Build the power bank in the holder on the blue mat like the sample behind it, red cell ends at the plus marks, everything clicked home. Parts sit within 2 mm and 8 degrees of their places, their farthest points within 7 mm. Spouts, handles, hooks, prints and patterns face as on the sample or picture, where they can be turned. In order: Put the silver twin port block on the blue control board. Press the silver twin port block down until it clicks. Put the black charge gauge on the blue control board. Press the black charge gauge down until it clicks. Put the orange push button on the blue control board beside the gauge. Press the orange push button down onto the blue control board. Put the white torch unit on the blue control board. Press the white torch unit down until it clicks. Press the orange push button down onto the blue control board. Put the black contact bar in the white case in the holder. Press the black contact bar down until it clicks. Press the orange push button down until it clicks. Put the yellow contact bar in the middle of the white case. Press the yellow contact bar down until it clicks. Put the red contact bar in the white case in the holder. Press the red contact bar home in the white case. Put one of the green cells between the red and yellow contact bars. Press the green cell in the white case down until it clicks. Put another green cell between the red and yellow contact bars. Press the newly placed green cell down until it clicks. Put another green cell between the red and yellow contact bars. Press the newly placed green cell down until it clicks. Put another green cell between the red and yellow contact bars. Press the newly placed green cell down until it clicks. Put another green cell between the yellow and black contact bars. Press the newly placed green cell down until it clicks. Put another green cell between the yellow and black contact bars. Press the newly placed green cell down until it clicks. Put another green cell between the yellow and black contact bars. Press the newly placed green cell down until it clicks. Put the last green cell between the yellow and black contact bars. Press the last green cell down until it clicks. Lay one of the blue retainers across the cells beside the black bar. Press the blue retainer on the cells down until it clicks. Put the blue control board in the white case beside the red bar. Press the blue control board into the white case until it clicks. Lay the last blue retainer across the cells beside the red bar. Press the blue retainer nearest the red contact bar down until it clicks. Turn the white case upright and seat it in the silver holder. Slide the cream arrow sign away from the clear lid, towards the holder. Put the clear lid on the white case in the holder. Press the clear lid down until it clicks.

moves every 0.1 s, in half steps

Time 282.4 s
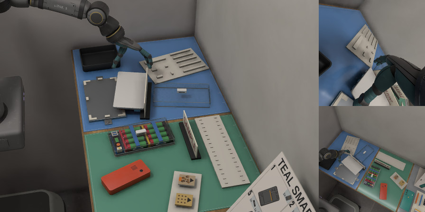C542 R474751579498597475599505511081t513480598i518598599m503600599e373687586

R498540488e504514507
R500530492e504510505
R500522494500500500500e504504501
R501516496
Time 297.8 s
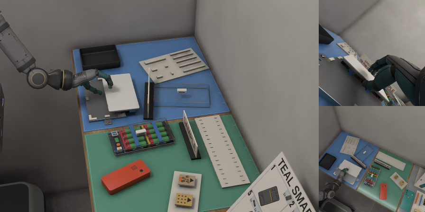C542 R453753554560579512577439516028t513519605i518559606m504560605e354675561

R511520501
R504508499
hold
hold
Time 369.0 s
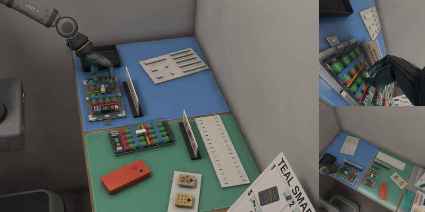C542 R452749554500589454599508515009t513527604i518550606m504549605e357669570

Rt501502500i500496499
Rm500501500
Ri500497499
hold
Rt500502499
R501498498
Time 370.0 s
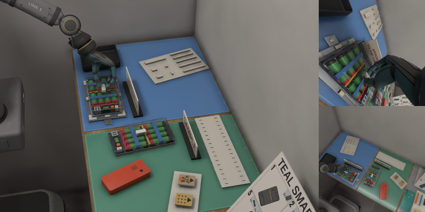C542 R453749554496588453598512514010t513526605i518549606m503550605e359669570

R500506500t501506499
R497504503
R496502501499500498500t501504499
R496502501498500494500t501503499
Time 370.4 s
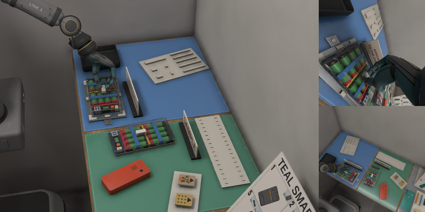C542 R452750554496588452598512514009t513527605i517549606m503549605e359669571

R498504501498500492500t501502499i500496498m500501500
R499506498i500497499
R501506498
R501506498t500505499i500496499
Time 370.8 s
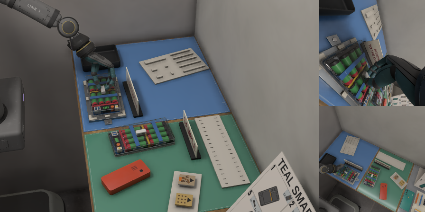C542 R452751554499587451599508513010t513527604i518549606m503549605e357670573

Rm500499500
hold
Rt501505499
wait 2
R502502499t500502499i500498499
Rt500499500i500499500
Ri500501500m500501500
Rt500499500i500502500m500502500
Rt500498500i500504500m500503500
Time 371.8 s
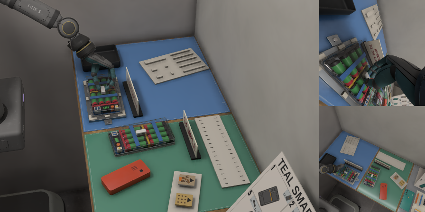C542 R452751554499587452599508513012t512525605i518549605m503550605e358671573

Rt500497500i500504500m500504500
Rt500494500i500511500m500507500
Rt500497500i500511500
Ri500510500
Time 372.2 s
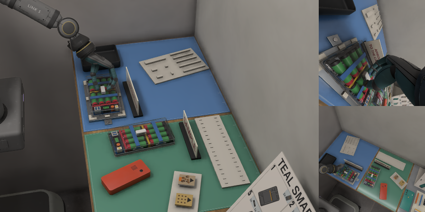C542 R452751554499587452599508513024t512521605i517557605m503557605e358671573

Ri500507500
R501500498
R501498498i501504501
Ri501502501
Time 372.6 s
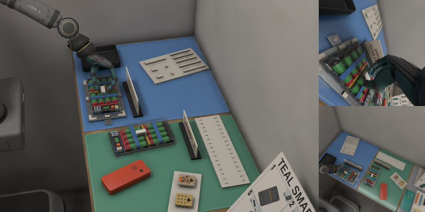C542 R452751554499587452599508513026t512521605i518561605m503557605e358671573

hold
R502496499i500500501
R502488499i500499501
R503486497508500500500i500498500
R507488494520502498500i500497499
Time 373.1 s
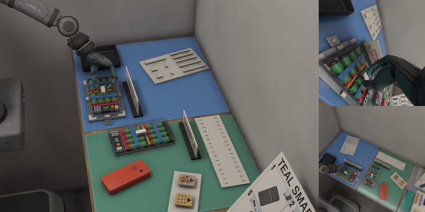C542 R452749554499588453599508513026t512521605i518561606m503557605e357670572

R510492493533502499500i500497499
R514494492539502499500i500498500
R514496492540502501500
R514496490539502499500
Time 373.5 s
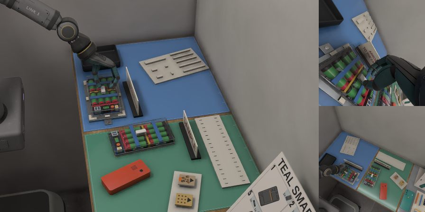C542 R454749554499596473599504514024t512521605i518558605m503557605e362662559

R512496492539500499500
R512498492539500499500
R510500493532500501500
R507498496519502501500
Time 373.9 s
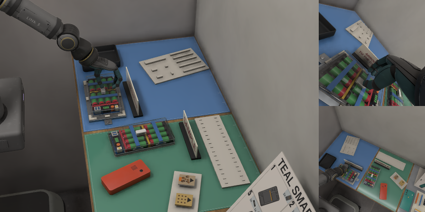C542 R456748553500600497599501514024t512521605i518558605m503557605e367657541

hold
hold
hold
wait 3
R501502498
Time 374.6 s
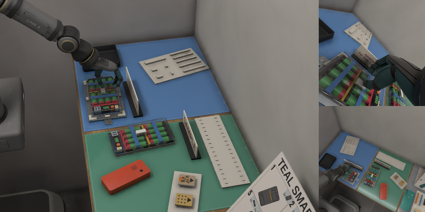C542 R457748554500600500599500513024t512521605i518558605m503557605e367657539

R503506497
R503508497
R504510499
R502514499
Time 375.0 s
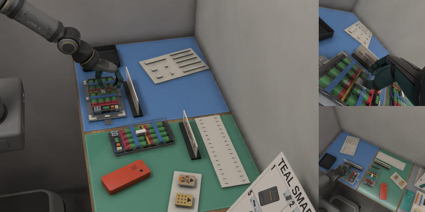C542 R457749553500600500599500513024t512521605i518558605m503557605e368657539

R502520499t501500500
R501526498t501501500
R498530499
R496532499t500504500
